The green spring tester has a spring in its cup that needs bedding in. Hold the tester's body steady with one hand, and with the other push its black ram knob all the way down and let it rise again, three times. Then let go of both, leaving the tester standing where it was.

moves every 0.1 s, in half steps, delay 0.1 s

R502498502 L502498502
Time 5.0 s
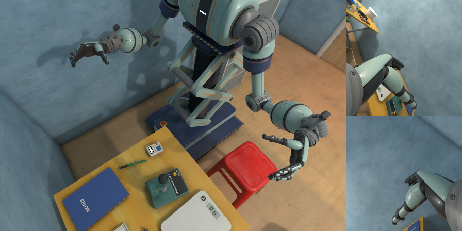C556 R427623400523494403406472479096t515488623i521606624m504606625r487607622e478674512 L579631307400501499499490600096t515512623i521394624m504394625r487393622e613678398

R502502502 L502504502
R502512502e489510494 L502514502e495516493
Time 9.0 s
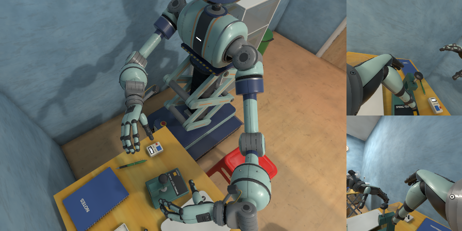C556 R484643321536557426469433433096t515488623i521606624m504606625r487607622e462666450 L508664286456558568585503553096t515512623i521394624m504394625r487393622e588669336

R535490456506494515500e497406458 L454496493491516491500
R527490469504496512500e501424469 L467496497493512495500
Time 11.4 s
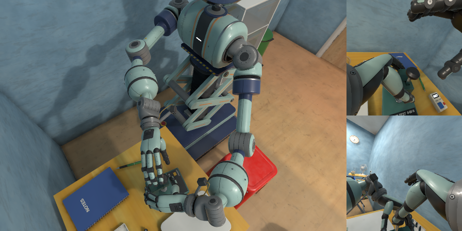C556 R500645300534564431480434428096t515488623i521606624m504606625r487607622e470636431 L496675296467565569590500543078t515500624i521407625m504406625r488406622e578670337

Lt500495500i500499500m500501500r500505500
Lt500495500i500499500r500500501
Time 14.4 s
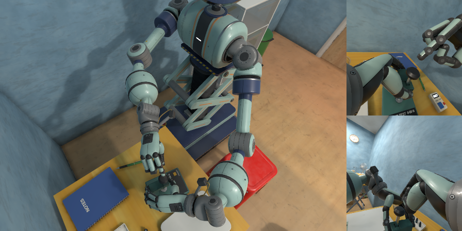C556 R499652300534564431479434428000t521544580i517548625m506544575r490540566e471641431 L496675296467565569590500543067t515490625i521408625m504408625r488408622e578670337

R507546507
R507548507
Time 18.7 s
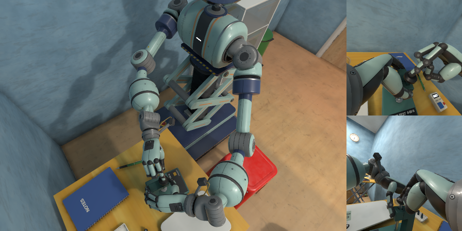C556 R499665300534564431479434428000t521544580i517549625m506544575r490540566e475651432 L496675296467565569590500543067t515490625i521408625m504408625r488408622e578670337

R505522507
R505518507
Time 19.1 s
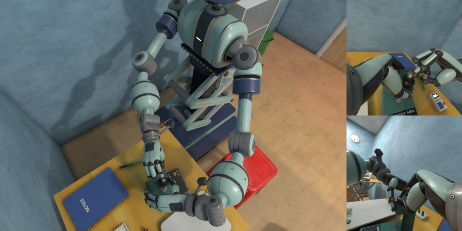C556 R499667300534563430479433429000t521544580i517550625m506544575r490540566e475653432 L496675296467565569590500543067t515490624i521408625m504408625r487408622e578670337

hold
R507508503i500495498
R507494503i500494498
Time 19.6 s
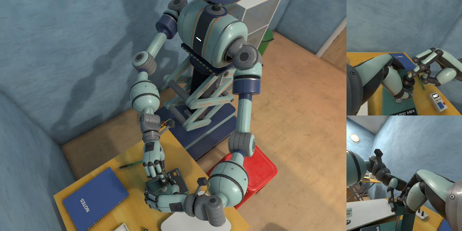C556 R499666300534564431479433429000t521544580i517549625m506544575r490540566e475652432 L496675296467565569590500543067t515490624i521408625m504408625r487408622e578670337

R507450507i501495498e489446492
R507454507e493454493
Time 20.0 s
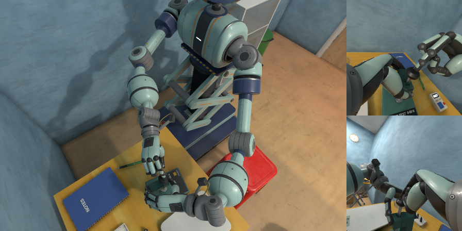C556 R499657300534564431479434428000t521544580i518544623m506544575r490540566e472644432 L496675296467565569590500543067t516490624i521408625m504408625r488408622e578670337

R505498505
hold
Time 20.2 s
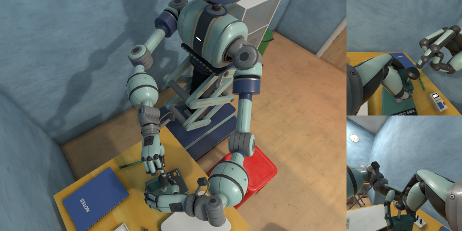C556 R499655300534564431479434428000t521544580i518545623m506544575r490540566e472643432 L496675296467565569590501543067t516490624i521408625m504408625r488408622e578670337

Lt502482498i499511500r500504500
R504494514 Lt501492500i500505501m500503500r500502500
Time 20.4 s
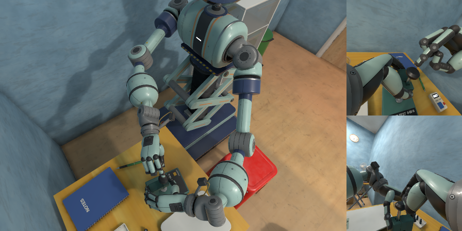C556 R499655300534564431479434428000t521544580i517547624m506544575r490540566e472643431 L496675296467565569590500543067t516490624i521408625m504408625r488408622e578670337

R499484520 Lt500501500i500499500m500499500r500499500
R492476528
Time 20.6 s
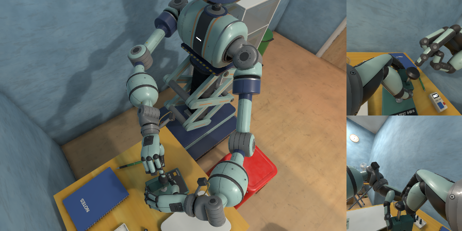C556 R499655300534564431479434428000t521544580i517547624m506544575r490540566e471643432 L496675296467565569590501543067t516490624i521408625m504408625r487408621e578670337

R491468534e467476520 Lm500499500r500499500
R488464536500500500500e463468522 L507490495t500501500i500499500m500499500r500499500
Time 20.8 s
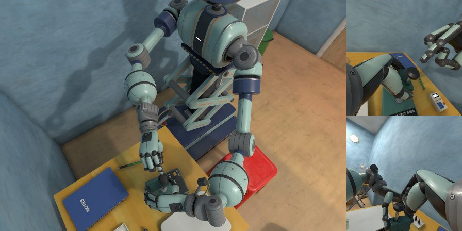C556 R498652303534564431479434428000t521544580i517547624m506544575r490540566e468643434 L496675296467565569590500543070t516492624i521407625m504406625r487407621e578670337

R488464538e463462522 L511478482t500502500i500498500m500498500r500498500
R490466538e465462524 L520460462t500506500i500495500m500495500r500494500
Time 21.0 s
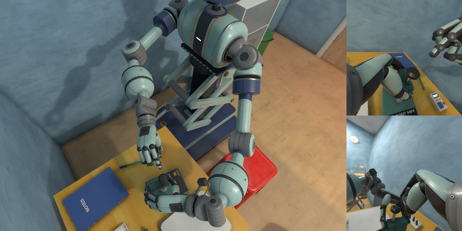C556 R496648306533564431479433428000t521544580i517547624m506544575r490540566e464641437 L496674295467565569590500543071t515492624i521406625m504406625r487406621e578670337

R490466536e470470525 L528444449t500512500i500493500m500492500r500492500
R488464536e471464523 L540432449500500500500t500514500i500491499m500490500r500492500
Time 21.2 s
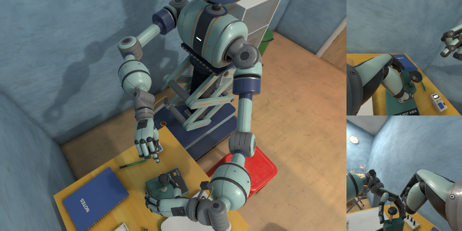C556 R494644310533564431479433428000t521544580i517547624m506544575r490540566e459637440 L498670291467564569590500543075t515494624i521404625m504404626r487404622e576665334

R488462536500500500500e473464523 L552428457t500513499i500493499r500493500
R489466534e477468522 L560432472t500509498r500495500
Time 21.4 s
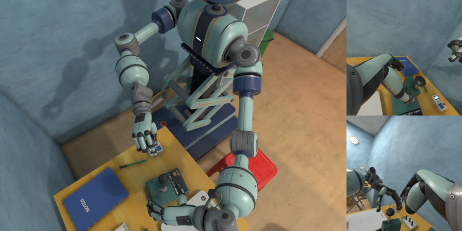C556 R492640314533564431479434428000t521544580i517547624m506544575r490540566e456634443 L502663285467564569591500543091t515504624i521398625m504397626r487398622e575657331

R493472530e482472517 L563442488
R494478523 L557456499
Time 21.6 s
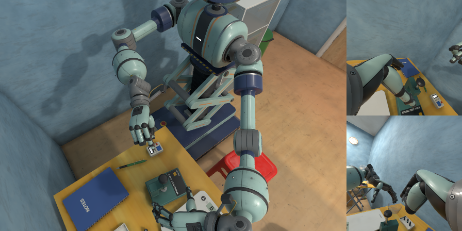C556 R490636317533564431479433428000t521544580i517547624m506544575r490540566e453631446 L508656281467564569590500543096t515510624i521394624m504394626r487394622e577650329

R497486519 L542472507t500501500
R500490512 L526484508
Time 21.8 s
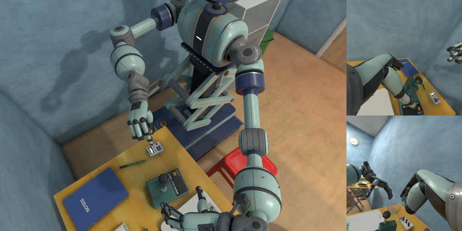C556 R489634320533564431479433428000t521544580i517547624m506544575r490540566e451629448 L514651280467565569590500543096t515512623i521394624m504394626r487393622e580649328

R501494506
hold
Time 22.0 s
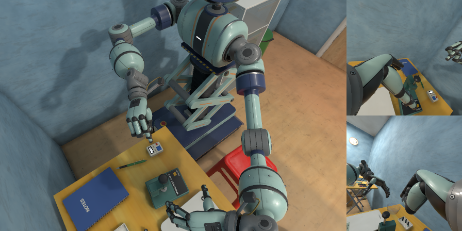C556 R489633321533564431479433428000t521544580i517547624m506544575r490540566e450628449 L517649281467565569590500543096t515513623i521394624m504394626r487393622e582649328

hold
hold
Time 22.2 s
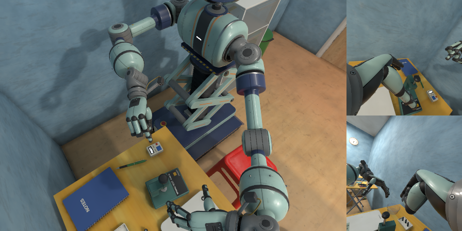C556 R489632321533564431479434428000t521544580i517547624m506544575r490540566e450628449 L517649281467564569590500543096t515513623i521394624m504394626r487393622e582649328

hold
hold
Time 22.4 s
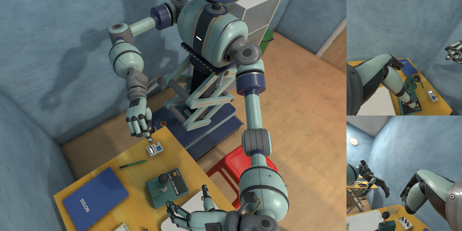C556 R489632321533564431479434428000t521544580i517547624m506544575r490540566e450628449 L517649281467564569590500543096t515513623i521394624m504394626r487393622e582649328

hold
hold
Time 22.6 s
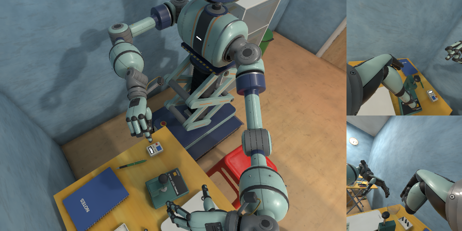C556 R489632321533564431479434428000t521544580i517547624m506544575r490540566e450628449 L517649281467564569590500543096t515513623i521394624m504394626r487393622e582649328

hold
R505500503
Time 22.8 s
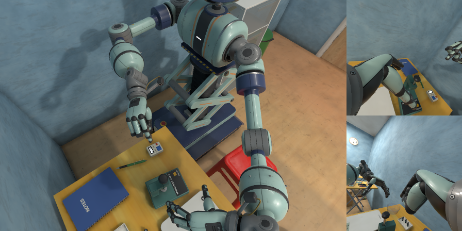C556 R489632321533564431479434428000t521544580i517547624m506544575r490540566e450628449 L517649281467564569590500543096t515513623i521394624m504394626r487393622e582649328

done
